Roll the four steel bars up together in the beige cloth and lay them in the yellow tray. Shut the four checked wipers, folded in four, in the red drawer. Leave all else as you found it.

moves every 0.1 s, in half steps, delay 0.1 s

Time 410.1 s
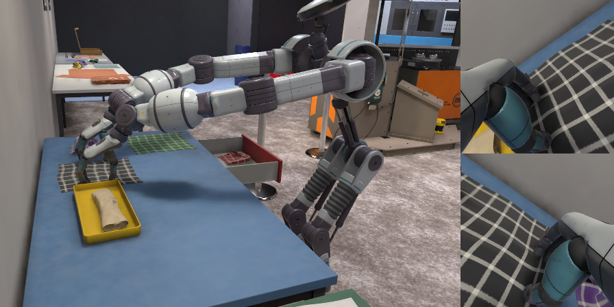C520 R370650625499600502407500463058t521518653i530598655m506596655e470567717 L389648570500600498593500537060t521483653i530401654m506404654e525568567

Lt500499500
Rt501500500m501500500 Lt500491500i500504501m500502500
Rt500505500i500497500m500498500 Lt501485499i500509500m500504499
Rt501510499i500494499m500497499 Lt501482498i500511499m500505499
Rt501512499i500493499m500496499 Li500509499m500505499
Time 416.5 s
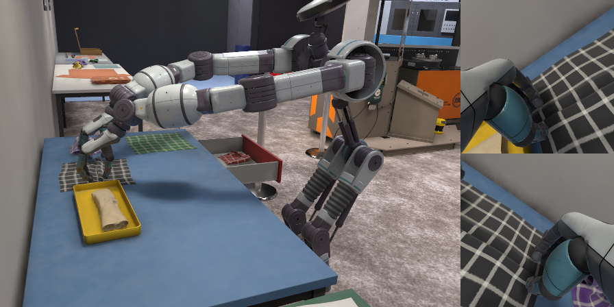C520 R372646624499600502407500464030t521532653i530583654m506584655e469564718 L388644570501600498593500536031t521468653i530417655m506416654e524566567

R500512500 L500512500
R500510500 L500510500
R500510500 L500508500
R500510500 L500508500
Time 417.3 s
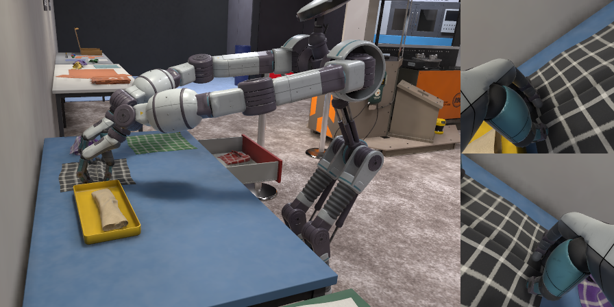C520 R372650624499600502407500464030t521532653i530583654m506584655e469566717 L388648570501600498593500536031t521468653i530417655m506416654e524568568

R500504500
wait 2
R500506500 L500506500
R500508500t500499500 L500508500
hold
Lt501501500
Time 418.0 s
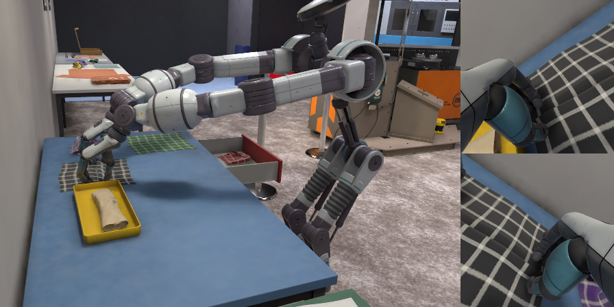C520 R372650624499600502407500464030t521533653i530583654m506584654e469567717 L388648570501600498593500536030t521467653i530416654m506416654e524569568

Rm499500499
hold
Rt500500501m500498500 Lt501499500i500501500m500502500
Rt500504500i500496500m500496500 Lt500496500i500505500m500505500
hold
Rt500505500m500495500 Lt500496500i500505500m500505500
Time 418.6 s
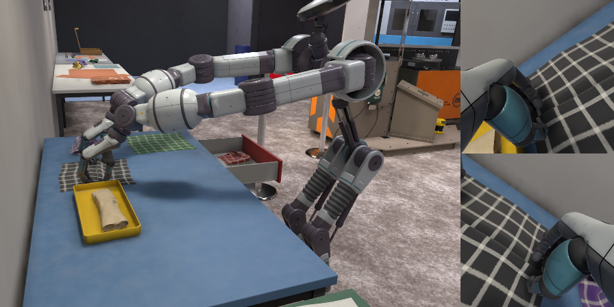C520 R372650624499600502407500464025t521534653i530580654m505580654e469567717 L388648570501600498593500536023t521465653i530420655m506421654e524569568

Ri500496500 Lt500496500i500505500m500504500
R496508500t500505500i500496500m500496500 Lt500496500
Rt501507498i500497499m500499499 Lt501495499i500504499m500502499
Rt502519494i499490497m501495498 Lt502484496i500511497m500506498
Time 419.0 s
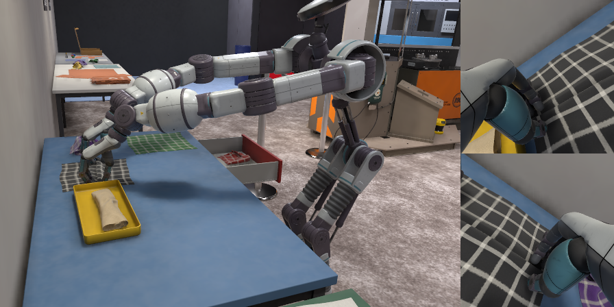C520 R372650623500600502407500464018t521538653i530576654m505576654e469567717 L388648570500600498593500536016t521461653i530424655m506424654e524569568

Rt503527491i499485495m501492497 Lt503477492i500515495m500508497
Rt502520493i500488496 Lt502484494i500511496m500506498
Rt501511496i500493498m500497499 Lt500494499i500505499m500502500
Rt501508498i500494499 Lt499500500i500502499m500499501
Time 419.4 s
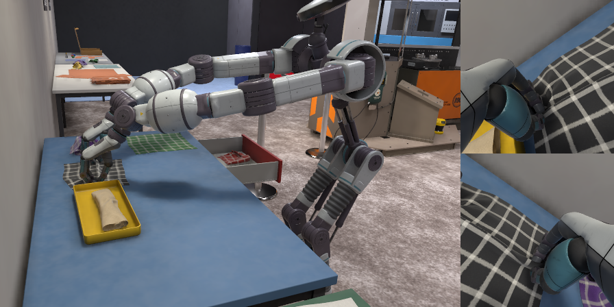C520 R372651623499600502407500464000t522551650i530570652m506570652e469567717 L388649570501600498593500536000t523449650i530431653m506431652e524569568

Rt500504499i500497499m500501501 Lt499502501i500501500
Rt500501501i500498500 Lt499503501m500499501
Rt500499501i500499500m500501502 Lt499504502i500499501
Rt500497501i500501500 Lt500504502m500499501
Rt500497501i500501501 Lt500503501i500498501
Rt500497501
Rt500496501i500502501 Lt500502501
Lt500502501
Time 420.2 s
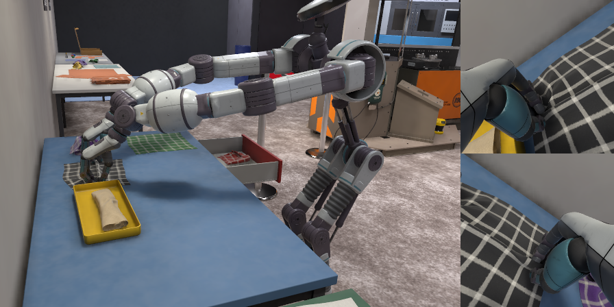C520 R372651623499600502407500464003t522547652i530570653m506571654e469567717 L388648570500600498593500536004t522455652i530430654m506429654e524569568

hold
Ri500502501m500501501
Rt499497501
Rt500499501 Lt500503501
Rt501508498i500496499m500498499 Lt500505501i500496501m500497501
Rt502518494i499489496m500494497 Lt500512501i500489501m500489501
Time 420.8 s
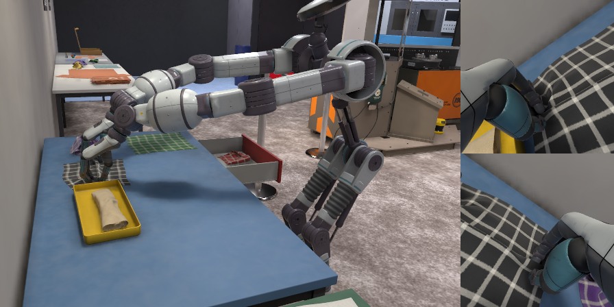C520 R372650623499600502407500464005t522546652i530571654m506571654e469567717 L388648570501600498593500536005t522455653i530429654m506429654e524569568

Rt503527489i499482493m500490496 Lt500517501i500485501m500484501
Lt500516500i500484500m500485500
Rt503524489 Lt500513500i500487500m500488500
Rt503525489i500483493 Lt500509500i499490500m500492500
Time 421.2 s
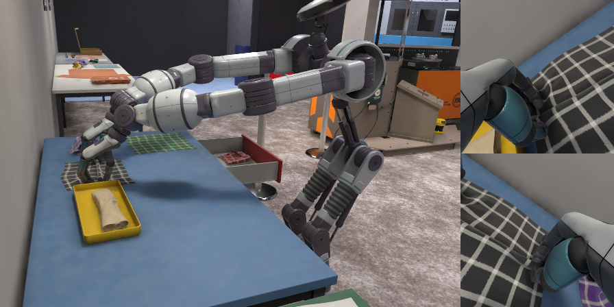C520 R372651623499600502407500464000t522551651i529569653m506566652e469567717 L388648570501600498593500536036t521470653i530414654m506413654e524569568

Rm500494497 Lt500507500i499493500m500494500
Rt503525489
Ri499482493 Lt500502500i500496500m500496500
Rt503525489m501495498 Lt501491499i500504500m500502500
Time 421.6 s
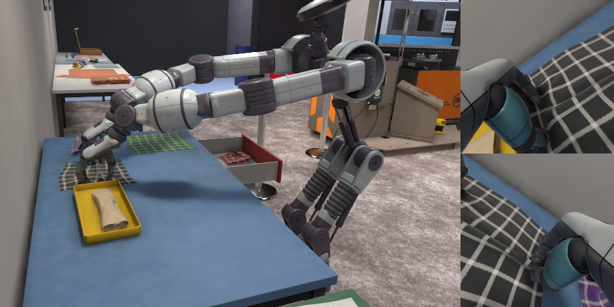C520 R372651623499600502407500464000t522551651i530568654m505565652e469567717 L388648570500600498593500536049t521476653i529406654m506407654e524569568

Lt502479497i500512498m500506499
Rt503526489m501495498 Lt503470493i500520496m500510498
Lt502475493i500517496m500509498
Ri500482492 Lt501489498i500508499
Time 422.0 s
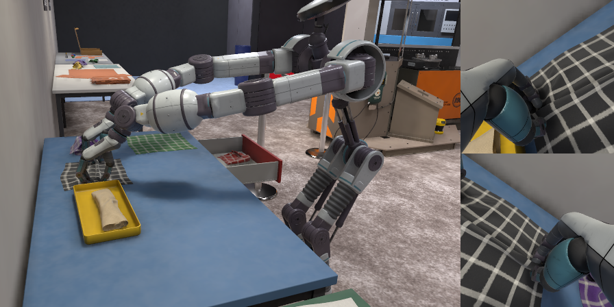C520 R372651623499600502407500464000t522551652i529568654m506564652e469567717 L388649570501600498593500536008t524449647i529424651m506416652e524569568

Rm500494497 Lt499503502i500499501m500502501
Lt498510504i500496502
Lt498510504i500496502m500500502
Ri498481492 Lt499508503i500496502
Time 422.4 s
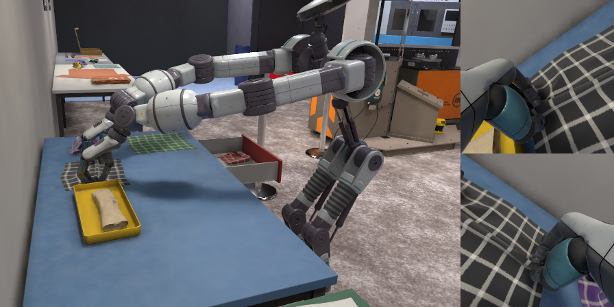C520 R372651624499600502407500464000t522551652i531568654m505564652e469567717 L388649570501600498593500536013t522454650i529423652m506419653e524569568

Rt503526488 Lt500505502
Lm500500501
Lt500503501
Lt500503501
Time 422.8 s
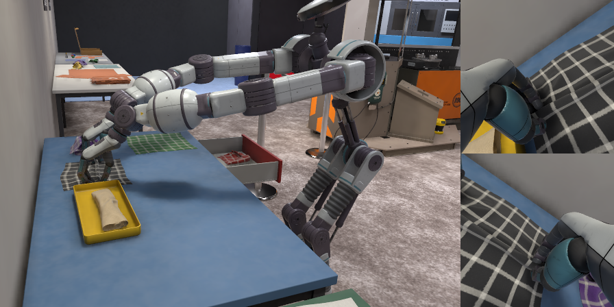C520 R372651623499600502407500464000t521551651i528568654m505564652e469567717 L388648570500600498593500536019t522459652i529420654m506419654e524569568

Li500498501
Lt500499500i500501500m500501500
L497506499t501490497i500507498m500504499
Lt502479493i500514496m500508498
L496506500t503475490i500516495m500509497
Li500512496m500507498
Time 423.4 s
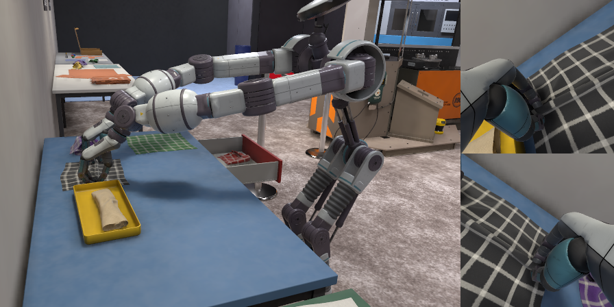C520 R372651623499600502407500464000t521551651i528568654m505564652e469567717 L388649570501600498593500536000t523447649i529428652m506426652e524569569

L497502499t502483494i500512496
L496502497i500513496m500504499
L495504498t502483493i500514495m500504499
L496504500t502482492i499516494m500505498
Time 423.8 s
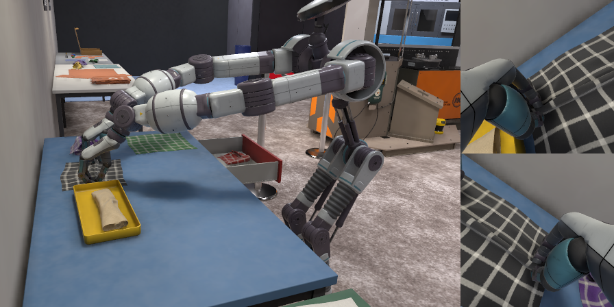C520 R372651623499600502407500464000t521551651i528568654m505564652e469567717 L387649569501600498593500536000t523446649i530427653m506429652e523569570

Li499517494m501505498
Lm501505499
Lt502481492
hold
Lt502480491m500505498
Li499518494
Lt502480491
Lt502479491m500505498
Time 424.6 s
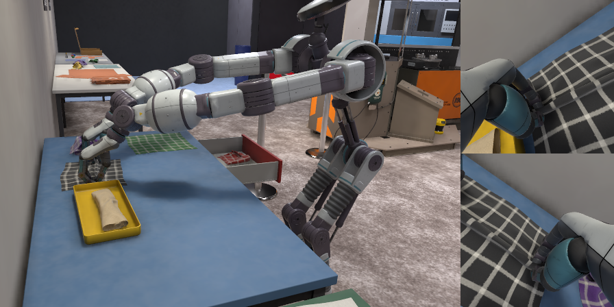C520 R372651623499600502407500464000t521551651i528568654m505564652e469567717 L387648569500600498593500536000t523446650i530428654m506432652e523569570

Li500518493m500506498
hold
Lt502478491i500519493
Lt502477490
hold
Li499520492m501506497
hold
R498498501 L500500500
R498490501 L500494500
R498480501 L499486498
